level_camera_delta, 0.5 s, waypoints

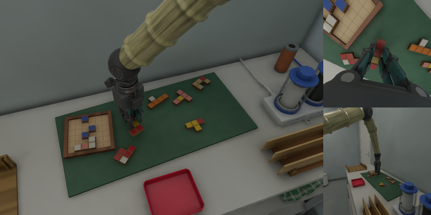R -92 657 500, 0 100 0, 76 0 65, 21. Camera 735, 1 77 64, 100 -1 0

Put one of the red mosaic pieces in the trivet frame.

R414507474500553500495
